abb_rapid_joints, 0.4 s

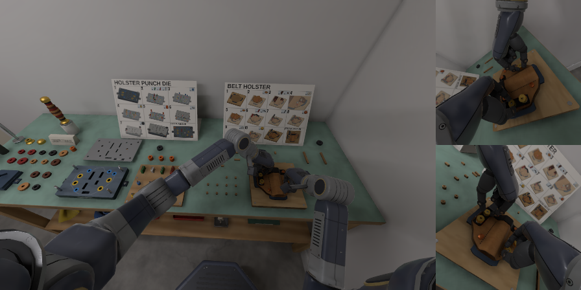R joints 76 3 -61 115 14 -81 -16, 432 -255 46, 0 1 -100, 100 7 0, 0, tips 17 37 123, 16 59 124, 7 45 63, -10 42 56, -22 42 51. L joints -9 49 -47 62 53 -66 -33, 489 -156 49, 0 -1 -100, -18 98 -1, 4, tips 17 -34 124, 16 -61 125, 6 -45 62, -10 -42 56, -22 -42 51. Torso joints 601. Base. Head 3 48. Camera 112 4 640, 67 3 -74, 5 -100 0
T_ROB_R: MoveAbsJ [76.1,2.7,-61.2,115.3,13.9,-80.9,-15.8], vmax, fine, tool0;
T_ROB_R: g_MoveTo 0.0;
T_ROB_R: Set_thumb [16.8,37.5,122.8];
T_ROB_R: Set_index [16.4,58.6,124.1];
T_ROB_R: Set_middle [6.5,44.6,62.6];
T_ROB_R: Set_ring [-10.3,42.2,56.1];
T_ROB_R: Set_little [-21.9,42.0,51.1];
T_ROB_L: MoveAbsJ [-8.8,49.1,-46.8,62.2,53.1,-66.3,-32.7], vmax, fine, tool0;
T_ROB_L: g_MoveTo 4.2;
T_ROB_L: Set_thumb [17.1,-33.8,123.8];
T_ROB_L: Set_index [15.6,-61.2,125.3];
T_ROB_L: Set_middle [6.1,-45.0,62.4];
T_ROB_L: Set_ring [-9.9,-42.1,56.3];
T_ROB_L: Set_little [-21.9,-41.6,50.9];
Set_torso [600.8];
Set_base [0.0,0.0,0.0];
Set_head [3.0,48.0];

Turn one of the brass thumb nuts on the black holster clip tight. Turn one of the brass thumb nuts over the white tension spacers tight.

T_ROB_R: MoveAbsJ [76.3,3.2,-61.0,115.2,14.3,-81.2,-16.5], vmax, fine, tool0;
T_ROB_R: Set_thumb [17.0,44.3,120.5];
T_ROB_R: Set_index [17.0,52.0,121.8];
T_ROB_R: Set_middle [6.4,44.4,63.3];
T_ROB_R: Set_ring [-10.1,43.5,55.6];
T_ROB_R: Set_little [-21.5,41.9,51.0];
T_ROB_L: MoveAbsJ [-9.5,50.5,-46.5,59.5,56.3,-67.8,-38.4], vmax, fine, tool0;
T_ROB_L: g_MoveTo 0.0;
T_ROB_L: Set_thumb [14.4,-41.0,121.7];
T_ROB_L: Set_index [16.7,-51.1,122.3];
T_ROB_L: Set_middle [6.1,-45.0,62.3];
T_ROB_L: Set_ring [-10.7,-42.8,55.7];
T_ROB_L: Set_little [-21.6,-41.6,50.8];
Set_head [3.1,48.0];
